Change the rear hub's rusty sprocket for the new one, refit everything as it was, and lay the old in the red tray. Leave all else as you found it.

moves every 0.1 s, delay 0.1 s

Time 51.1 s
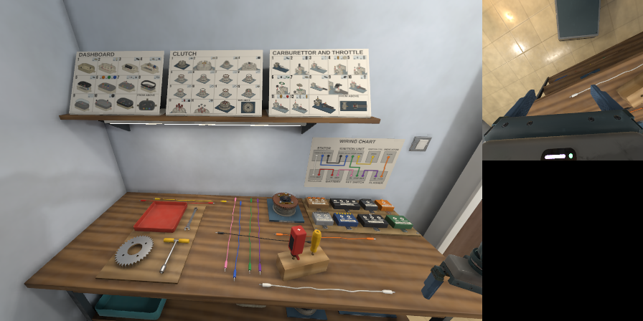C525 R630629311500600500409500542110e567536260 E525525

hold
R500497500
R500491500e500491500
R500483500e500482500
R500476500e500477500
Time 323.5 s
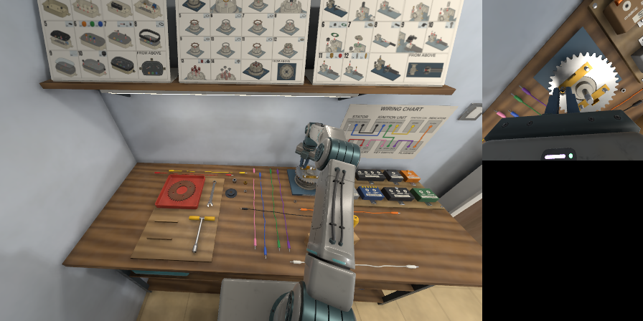C542 R583671428500600500576501435012e567585345 E502541

hold
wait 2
R500501500
R500502500500504500500
R500502500500522500500e491500503
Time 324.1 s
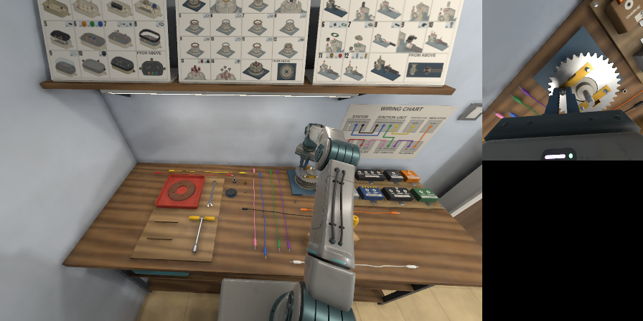C542 R583672428500600500576501435012e567585346 E502541

R500501500500542500500
R500501500500552499500
R500501500500554499500
R500501500500554500500
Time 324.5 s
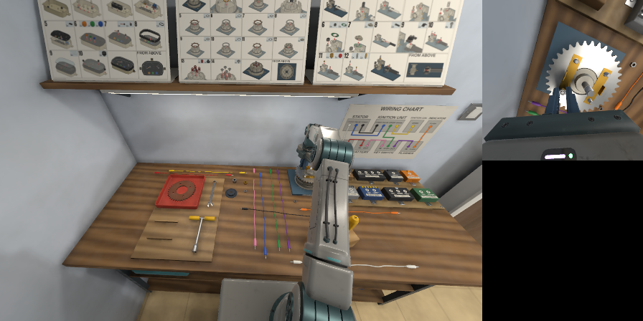C542 R583673428500600501533501406012e563585347 E502541

R500501500500554500500
R500501500500554500500
R500501500500554500500
R500501500500554500500
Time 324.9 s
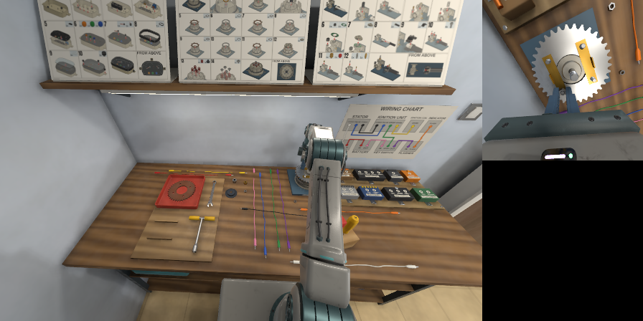C542 R583673428500600500456500410012e559585348 E502541

R501501500500554500500
R500501500500554500500
R500501500500555500500
R500501500500555499500
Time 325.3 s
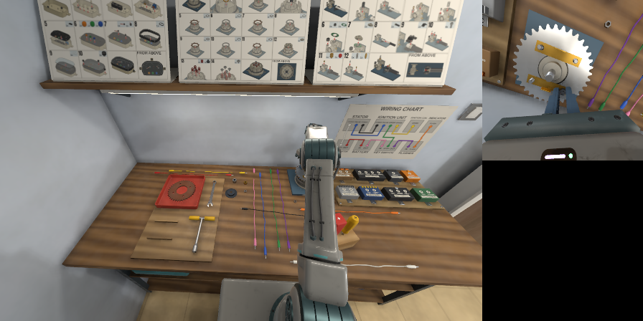C542 R583673428500600500405500470012e555586349 E502541

R500501500500554499500
R500501500500554500500
R500501500500554500500
R500501500500554500500e488506504
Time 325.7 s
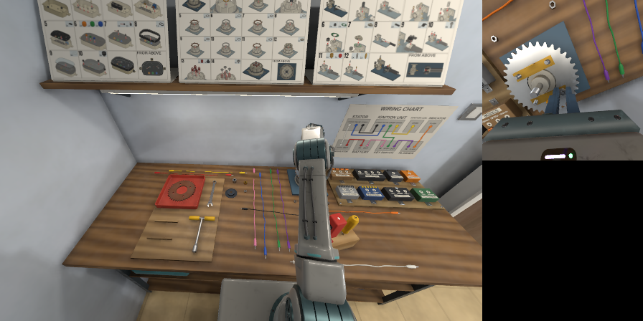C542 R583673428500600500408500539012e551587350 E502541

R500501500500554500500
R500501500500554499500
R500501500500554499500
R500501500500554500500
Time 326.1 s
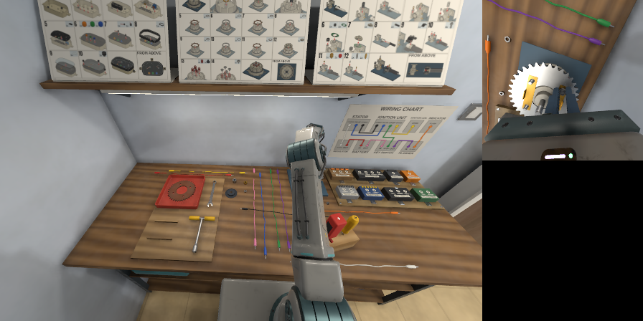C542 R583673428500600500473500596012e547590352 E502541

R500501500500554500500
R500501500500554500500
R500501500500551499500
R500501501500532499500
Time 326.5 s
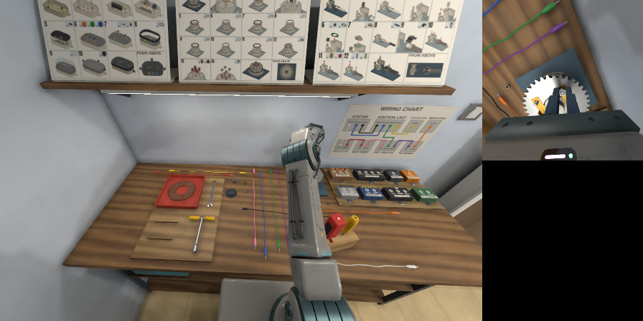C542 R583673428500600500551500586012e544592353 E502541

R500500501500512500500
hold
hold
R500500501501497500510
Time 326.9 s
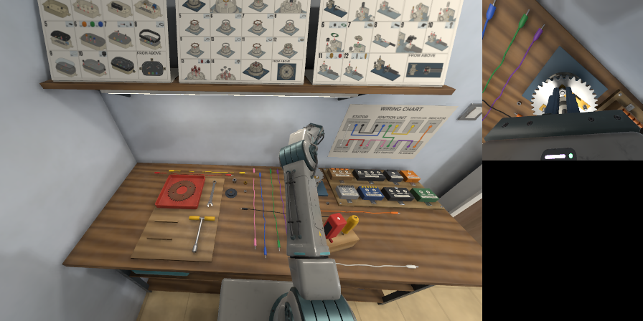C542 R583673428500600500573500568012e543593353 E502541

R500500501501493500506
R500500500500483500500
R501500500500473500500
R501500500500461500500e503498499
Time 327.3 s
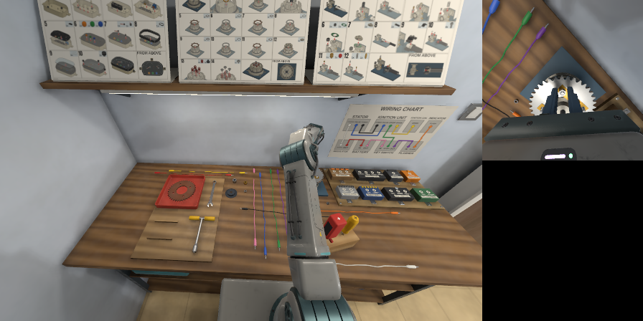C542 R583673428500600500565500576018e544592353 E502541

R500500500500452500500
R499500500500448500500
R500499499500447500500
R501500499499447500500
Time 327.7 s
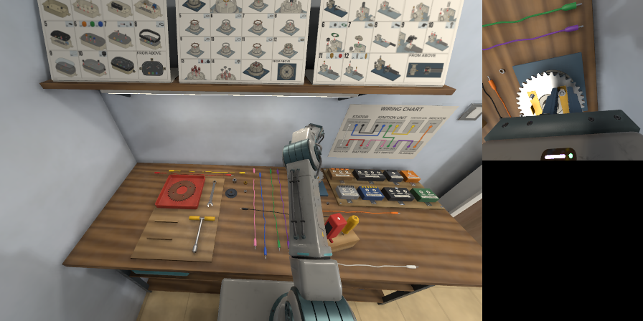C542 R583673428500600500505500600018e546590352 E502541

R500500500499448500500
R500499500500448500500
R500499500500447501500
R500500500499447500500
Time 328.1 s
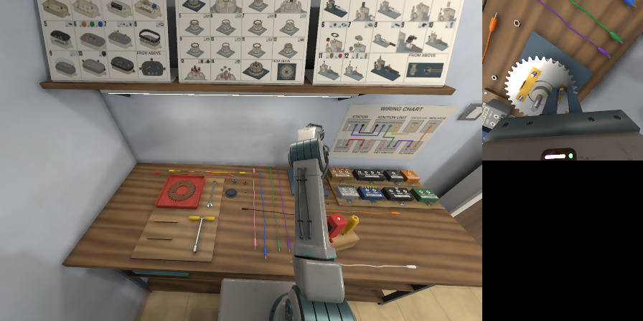C542 R583673428500600500441500580018e549588351 E502541

R500500500499448500500
R499499500500448500500e506497498
R500499500500447500500
R500500500500447501500
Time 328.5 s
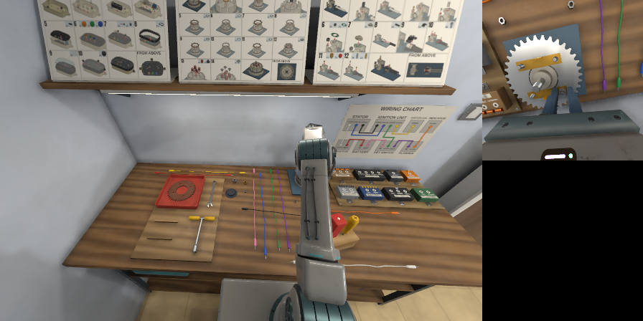C542 R583673428500600500400500506018e553587350 E502541

R500500500500448501500
R501500499500448500500
R500500500500447500500
R500500500500447500500
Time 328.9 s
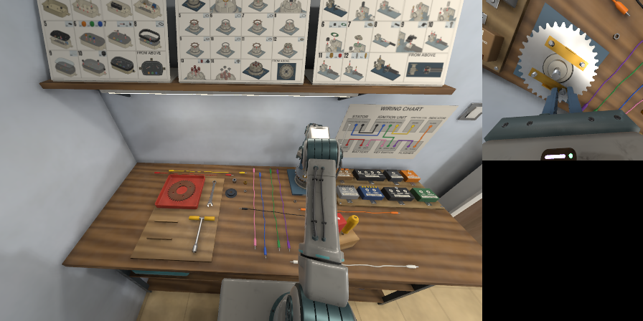C542 R583673428500600500419500442018e557586348 E502541

R500500500500449500500
R499499500500455500500
R500500500500463500500e503500499
R500500500500471500500
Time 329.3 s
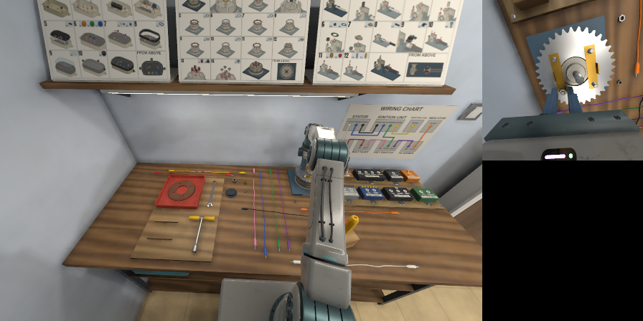C542 R583673428500600500489500401018e562585347 E502541

R500500500500478500482
hold
R500500500500502500500
R500500500500515500500
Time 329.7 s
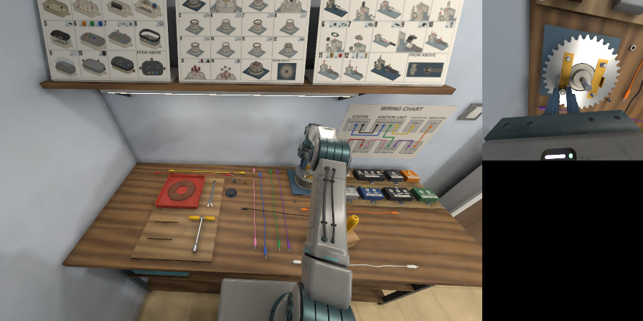C542 R583673428500600500521500402012e562585347 E502541

R500500500500527500500
R500500500500540500500
R500500500500548500500
R500500500500552499500
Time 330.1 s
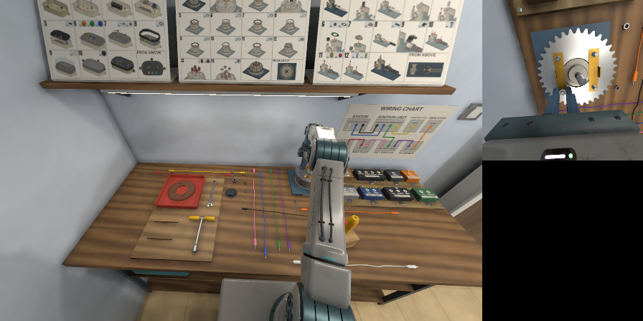C542 R583673428500600500484500401012e561585347 E502541

R501500500500553499500
R501500500500553500500
R500500500500553500500
R500500500500553499500
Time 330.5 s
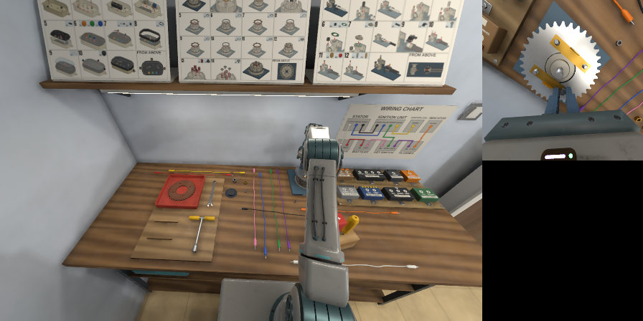C542 R583673428500600500425500433012e557586349 E502541

R500500500500553499500
R500500500500552500500
R500500500500552500500
R500500500500553500500e488504503
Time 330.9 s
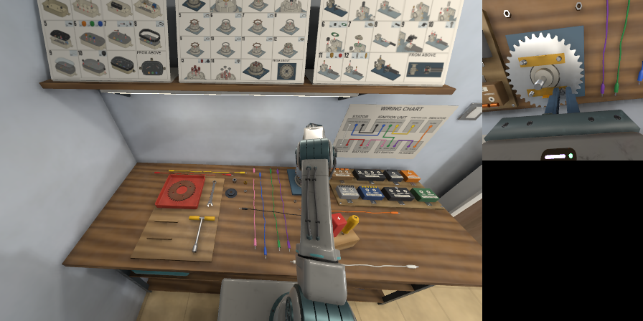C542 R583673428500600500401500515012e553587350 E502541

R500500500501553499500
R500500500500553499500
R500500500500553500500
R500500500500553500500
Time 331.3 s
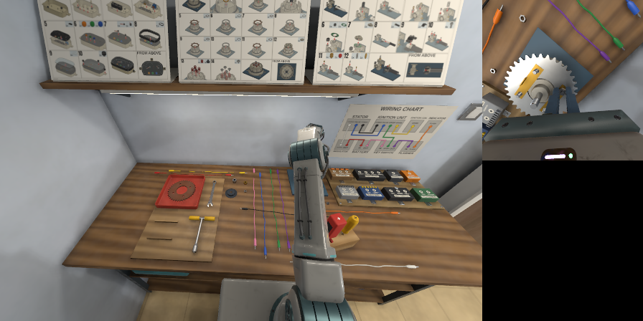C542 R583673428500600500433500574012e549589351 E502541

R500500500500553500500
R500500500501553499500
R500500500500553499500
R500500500500553500500
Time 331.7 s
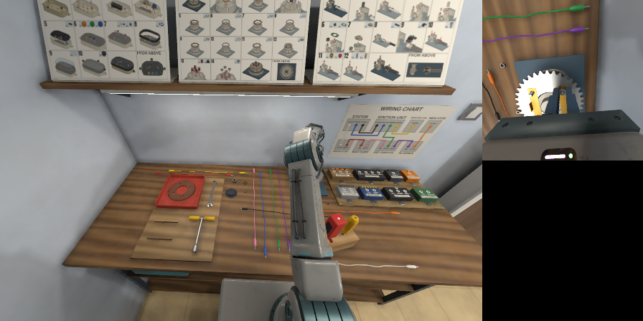C542 R583673428500600500515500599012e545591352 E502541

R500500500501549500500
R500500501500531499500
hold
R500500501500502500500
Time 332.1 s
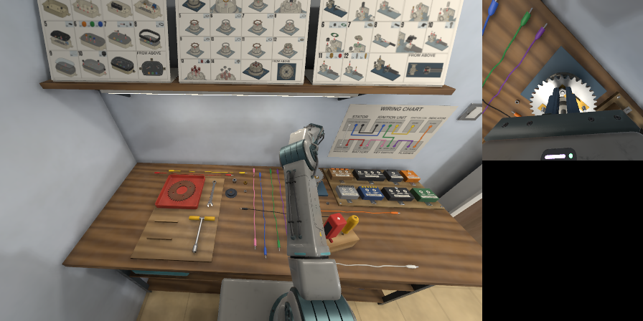C542 R583673428500600500570500571012e543592353 E502541

R500500501501500500500
hold
hold
R500500501500497500510
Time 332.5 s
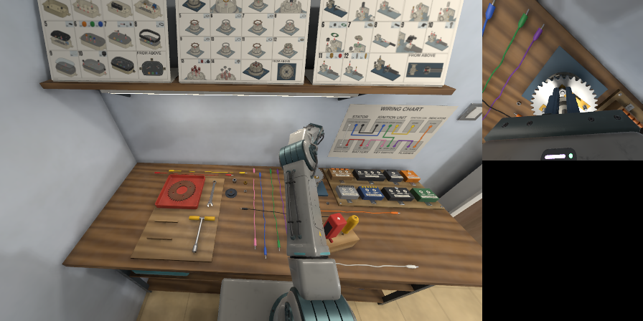C542 R583673428500600500573500568012e543592353 E502541

R500500501500493500506
R500500501501484500500e499500501
R501500499500473501500
R500500499500461500500
